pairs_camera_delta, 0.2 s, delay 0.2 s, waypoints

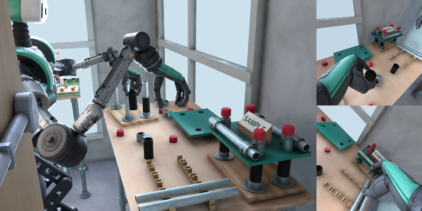R 34 -8 922, 3 95 32, 90 -17 41, 44, tips 15 18 125, 21 77 126, 3 76 126, -13 77 122, -28 79 109. L -112 -55 1316, 3 95 -32, -100 4 1, 19, tips 14 -22 124, 15 -67 125, 7 -45 63, -10 -42 56, -22 -42 51. Base. Camera 566, -3 -95 -32

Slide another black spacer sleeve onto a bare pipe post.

R: position x=+0 y=+0 z=+0 grip=+1 thumb thumb_x=+0 thumb_y=+0 thumb_z=+0 index index_x=+0 index_y=+1 index_z=+0 middle middle_x=+0 middle_y=-1 middle_z=+0 ring ring_x=+0 ring_y=+0 ring_z=+0 little little_x=+0 little_y=+0 little_z=+0 | L: position x=-22 y=-76 z=+61 rotation rx=-0.1 ry=-0.1 rz=+0.6 grip=-15 thumb thumb_x=+4 thumb_y=-31 thumb_z=-11 index index_x=+6 index_y=+30 index_z=-12 middle middle_x=+0 middle_y=+0 middle_z=+0 ring ring_x=+1 ring_y=+0 ring_z=+1 little little_x=+0 little_y=+0 little_z=+0 | base forward=+0 left=+0 turn_left=+0.0
